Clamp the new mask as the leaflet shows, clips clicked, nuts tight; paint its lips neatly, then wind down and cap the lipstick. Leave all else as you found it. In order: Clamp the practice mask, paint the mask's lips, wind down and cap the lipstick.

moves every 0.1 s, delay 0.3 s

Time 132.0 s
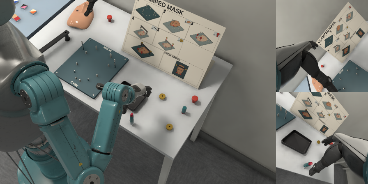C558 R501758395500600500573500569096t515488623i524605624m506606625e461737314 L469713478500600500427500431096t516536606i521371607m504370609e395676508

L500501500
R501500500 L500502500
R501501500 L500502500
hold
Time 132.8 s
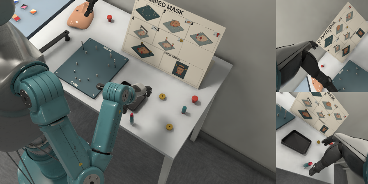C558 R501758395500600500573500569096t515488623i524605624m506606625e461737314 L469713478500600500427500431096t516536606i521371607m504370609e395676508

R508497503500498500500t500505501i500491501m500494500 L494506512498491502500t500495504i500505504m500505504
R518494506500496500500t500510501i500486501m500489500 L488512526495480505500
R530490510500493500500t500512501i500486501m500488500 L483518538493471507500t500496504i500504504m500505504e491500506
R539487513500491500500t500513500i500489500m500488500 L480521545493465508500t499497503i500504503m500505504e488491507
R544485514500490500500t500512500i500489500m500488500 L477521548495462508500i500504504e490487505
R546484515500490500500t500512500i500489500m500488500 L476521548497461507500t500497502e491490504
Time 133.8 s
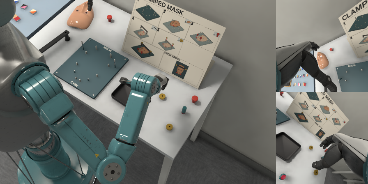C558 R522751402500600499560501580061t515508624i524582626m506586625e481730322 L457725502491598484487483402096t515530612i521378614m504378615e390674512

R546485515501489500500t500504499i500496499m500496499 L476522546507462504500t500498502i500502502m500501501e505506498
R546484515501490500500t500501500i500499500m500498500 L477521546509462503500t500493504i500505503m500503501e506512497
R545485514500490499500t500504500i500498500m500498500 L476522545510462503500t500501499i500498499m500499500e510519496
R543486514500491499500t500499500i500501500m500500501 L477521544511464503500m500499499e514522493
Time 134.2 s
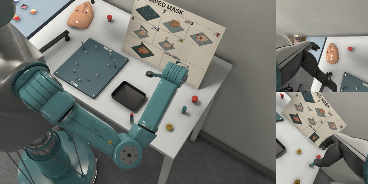C558 R542744408499600499547501588047t515516624i524577626m506578625e493724334 L447734523494598482545487412096t515526615i521382616m504380616e389673512

R534489511500493499500i500501500 L480519537511469502500m500498499e516521491
R523492508500495499500m500501500 L485514529509476502500
R511496503 L492507516506487501500
R504499501 L497503505
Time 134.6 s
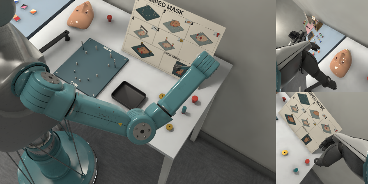C558 R561738414499600500533501594041t515519624i524575625m506575625e503714351 L437743542497600493586499448096t515525615i521381616m504379616e393680510

hold
hold
R500501500 L500500501500500500500
R500505500e500507501 L501504500e499509502
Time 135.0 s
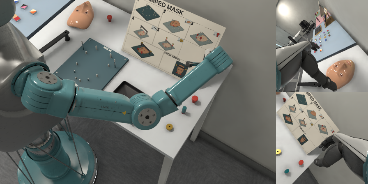C558 R568736416499600500529500596044t515517624i524576625m506576625e506708357 L433747550496600501595504469096t515526614i521379615m504379616e398685506

R500512500e500515501 L501512500e497521504
R500520500e501522501 L500520500e495531507
R500525501e501525501 L500525501e495536506
R500525501e501525500 L500526500e497533506
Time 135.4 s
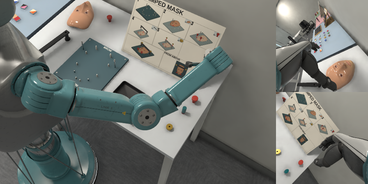C558 R568736416500600500529500596044t515517624i524576625m506576625e506709357 L433748551496600501595504469096t515526614i522379615m504379616e398686507

R500522500e502523500 L500522500e497526506
R500518499e502521499 L500518500e498520507
R500517500e503520499 L500517500e498516507
R500518500e503521500 L500518500e498515507
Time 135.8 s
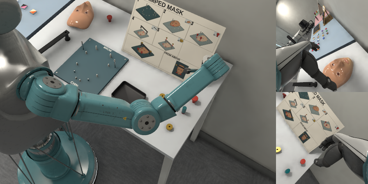C558 R568746416500600500529500596044t515517624i524576625m506576625e506719358 L433758551496600501595504469096t515526614i522379615m504379616e396700509

R500519500e503522500 L500519500e498516507
R500518500e503521499 L500518500e498516508
R500518500e503521499 L500517500e498516508
R500518500e503521499 L500517500e498515508
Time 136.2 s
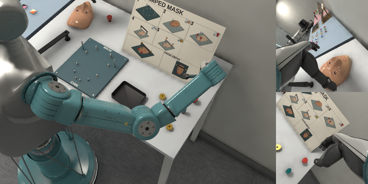C558 R568755416500600500529500596044t515517624i524576625m506576625e507731357 L433767551496600501595504469096t515526614i522379615m504379616e395709513

R500516499e503521498 L500516500e497514508
R500510499e505519498 L499511500e496512510
hold
R500499500
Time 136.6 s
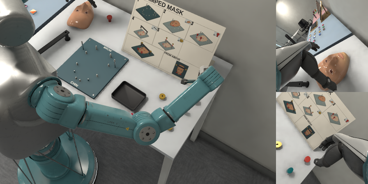C558 R568763416500600500529500596044t515517624i524576625m506576625e508740356 L433774551496600501595504469096t515526614i522379615m504379616e393716516

hold
hold
hold
L500511500
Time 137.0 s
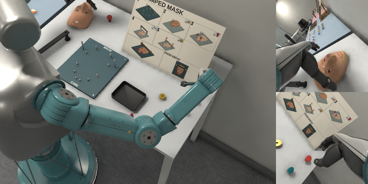C558 R568764416500600500529500596044t515517624i524576625m506576625e509742356 L433775551496600501595504469096t515526614i522379615m504379616e392717518

L499521499e502505498
L499525499e503506497
L499523500
L499523500
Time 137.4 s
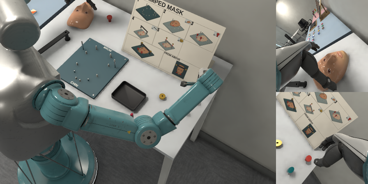C558 R568764416500600500529500596044t515517624i524576625m506576625e509743356 L433779550496600501595504469096t515526614i522379615m504379616e393719517

L500521499
L500513499
hold
L500500501
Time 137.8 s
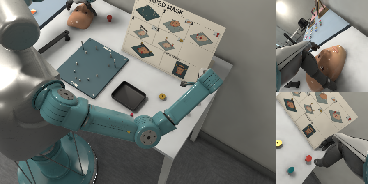C558 R568764416500600500529500596044t515517624i524576625m506576625e509743356 L433789550496600501595504469096t515526614i522379615m504379616e395723516

Lt500498502i500503502m500502502
Lt500495504i500505504m500504504
Lt500495503
Li500506503m500505503
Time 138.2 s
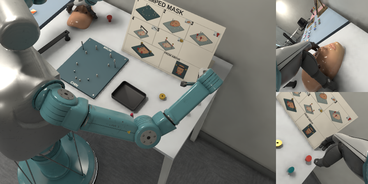C558 R568764416500600500529500596044t515517624i524576625m506576625e509743356 L433791550496600501595504469096t515526615i521379615m504379616e395724516

Li500507504m500506503
Lm500506503
Lt500497502m500505503
Lt500495503i500505503m500505503
